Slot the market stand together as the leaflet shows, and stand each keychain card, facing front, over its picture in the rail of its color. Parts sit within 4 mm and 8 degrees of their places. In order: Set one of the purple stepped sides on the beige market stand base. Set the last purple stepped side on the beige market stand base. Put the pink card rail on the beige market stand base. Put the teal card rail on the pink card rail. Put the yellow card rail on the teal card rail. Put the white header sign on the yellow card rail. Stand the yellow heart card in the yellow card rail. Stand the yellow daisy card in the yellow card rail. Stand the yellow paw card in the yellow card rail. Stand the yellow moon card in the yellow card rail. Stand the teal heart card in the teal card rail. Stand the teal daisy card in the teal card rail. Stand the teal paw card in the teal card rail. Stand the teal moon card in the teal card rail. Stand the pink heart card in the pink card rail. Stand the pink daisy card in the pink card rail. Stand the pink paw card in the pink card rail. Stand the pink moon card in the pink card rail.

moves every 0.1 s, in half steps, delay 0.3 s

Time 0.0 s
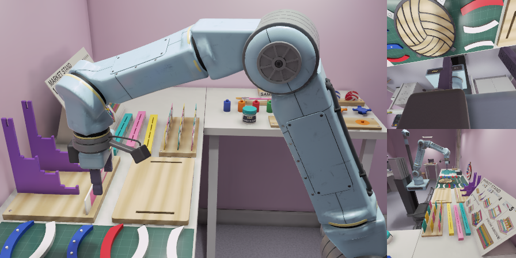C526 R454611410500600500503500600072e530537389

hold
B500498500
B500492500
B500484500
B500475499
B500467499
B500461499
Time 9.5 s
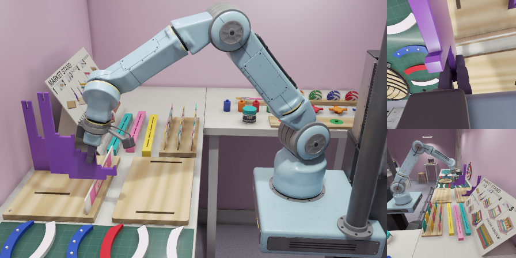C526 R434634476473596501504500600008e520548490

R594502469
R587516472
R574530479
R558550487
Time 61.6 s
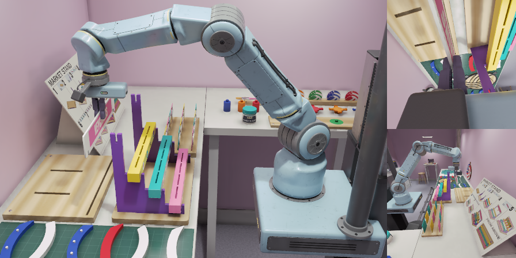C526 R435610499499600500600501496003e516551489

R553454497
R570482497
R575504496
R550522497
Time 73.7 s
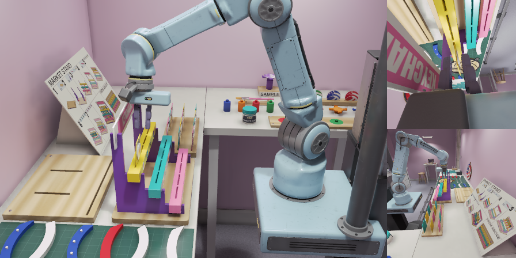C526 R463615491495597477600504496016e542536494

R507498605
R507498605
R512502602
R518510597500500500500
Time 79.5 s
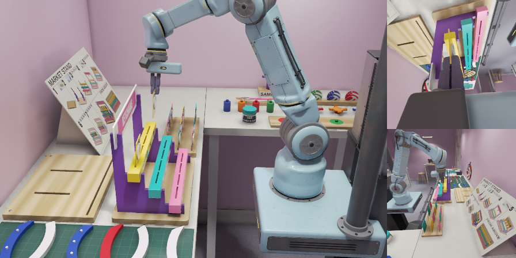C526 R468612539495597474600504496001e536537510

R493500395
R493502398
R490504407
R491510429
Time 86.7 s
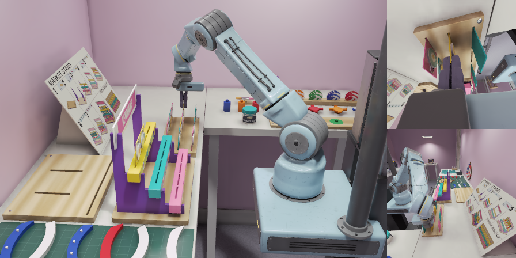C526 R488652612499597475600500497001e513566556

R500478500
R500452500
R500426500
R499412498
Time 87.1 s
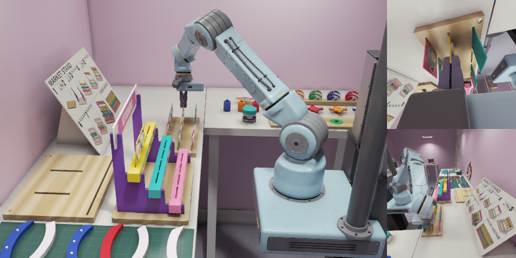C526 R487652612499597475600500497001e513566556

R496412485
R490424467
R481444442498500501500
R474462422
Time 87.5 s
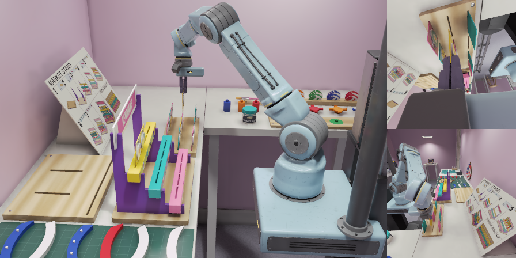C526 R487635611499597475600500496001e517560553

R468472409e508464431
R469476406500500503500e510466430
R470476405
R470476405
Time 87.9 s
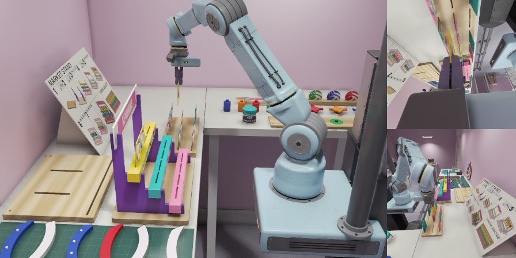C526 R483624598499597475600500496001e521552544

R468476404
R469476406
R470476405500500503500
R472476403
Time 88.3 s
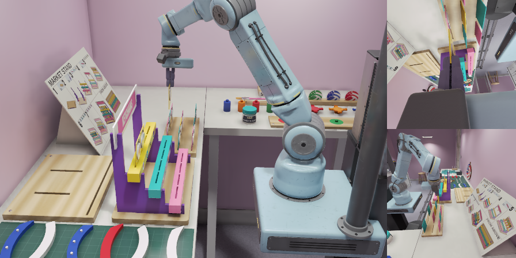C526 R476619577497597475600502496001e524545529

R475480404
R478486404
R482492400
R486496398
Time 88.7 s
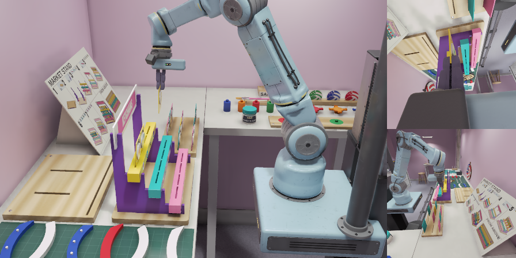C526 R470614556496597475600503496001e530540518

R488498398
R491500399
R491502402
R490504410
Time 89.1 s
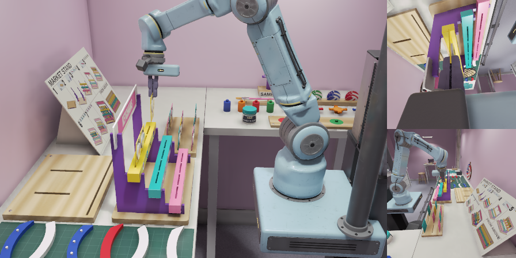C526 R467612534496597475600503496001e536537510

R489510433
R492514456
R496510478
hold
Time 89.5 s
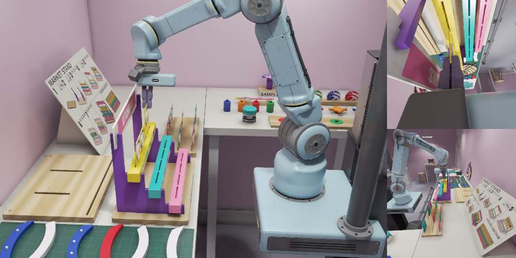C526 R465613514496597475600503496001e540535503

hold
R500500503501500502500
R500500500
hold
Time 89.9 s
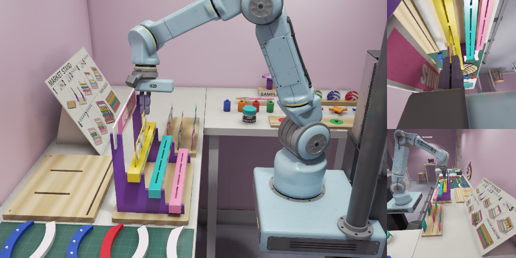C526 R464614509496597475600503496001e540536501

R500500500
R503502500
R506506501501500502500
R504510499
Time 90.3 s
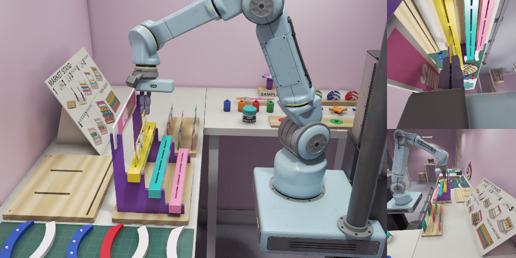C526 R464614509495597475600504496001e540535501

R501514502501500502500
R498520501
R500522500
R500514500
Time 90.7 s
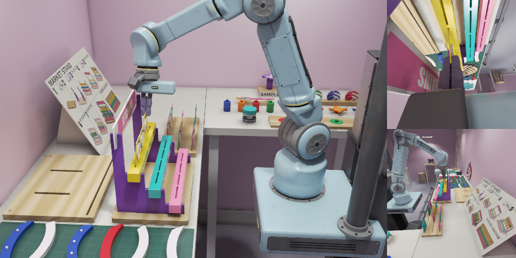C526 R465616509494597476600505496001e541535501

hold
R500502500
Re497502492
hold
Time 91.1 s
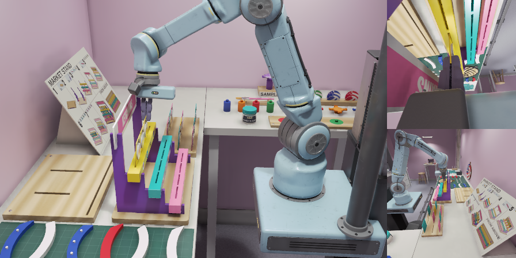C526 R465619510494597476600505496001e539536501

hold
hold
hold
R500502500500500500510
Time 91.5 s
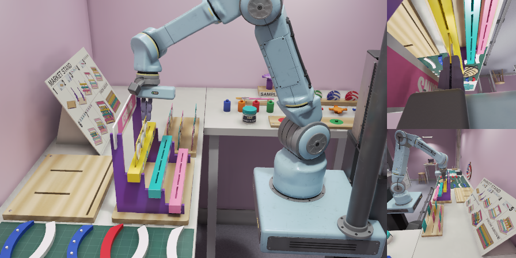C526 R465619510494597476600505496001e539536500

hold
hold
hold
hold
hold
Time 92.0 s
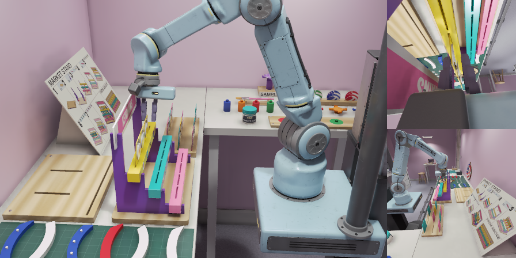C526 R465620510494597476600505496016e539536500

R497484512
R495470529
R499474558
R505486584
R508496597
R512502599
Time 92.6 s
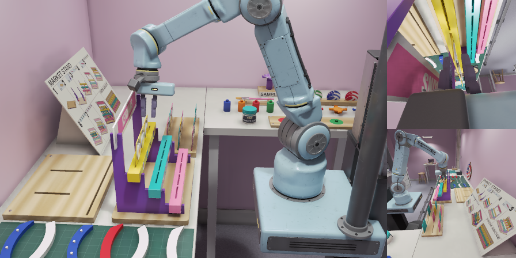C526 R464616513494597476600505496016e539536501

R517514592
R525524589499500498500
R531538584
R536548581500500497500
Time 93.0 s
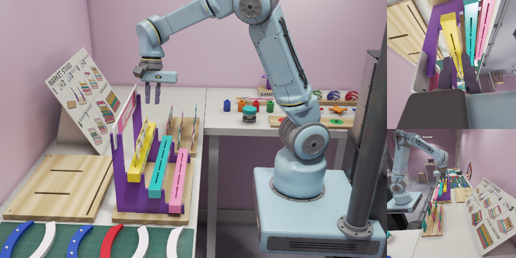C526 R466615532494597476600505496016e536537508

R538552577500500497500
R539556575500500497500
R541556577500500497500
R541556574499500496500
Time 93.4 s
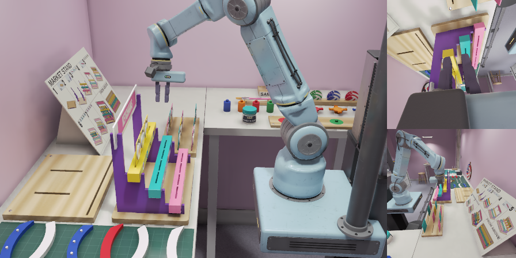C526 R472622551496597475600504496016e531539515

R540556573
R533552563500500497500
R521544544
R509536526
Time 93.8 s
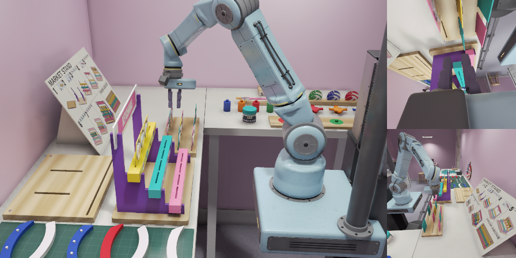C526 R481634567498597474600501497016e525544524

R503520510
hold
hold
hold
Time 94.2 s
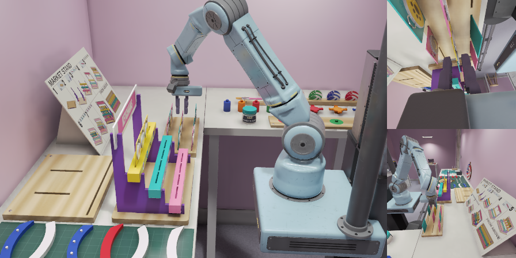C526 R486644577499597474600500497016e520549532

hold
R500516500
R500530500e480516503
R500534500
R502526499500502500500
